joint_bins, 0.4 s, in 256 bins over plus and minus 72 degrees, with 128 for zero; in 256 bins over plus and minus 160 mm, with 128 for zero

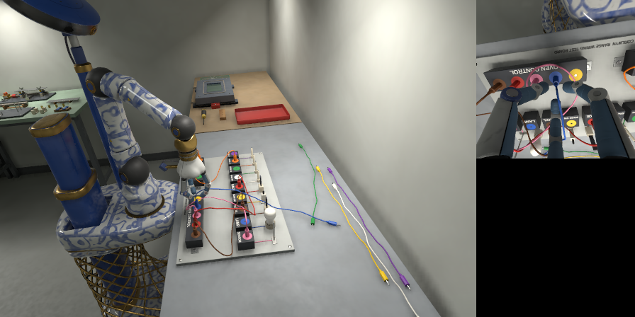R joints 37 -11 4 128 0 63 -85, 295 -152 104, 0 -1 -100, 62 79 -1, 27, tips 0 -21 147, 19 11 147, -19 11 147. Torso joints 432. Base. Camera 412 -934 702, 4 85 -52, 99 -9 -7

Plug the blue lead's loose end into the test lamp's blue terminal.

120 138 139 99 111 140 132 46 128 128 128 128 128 128 128 128 128 128 128 128 128
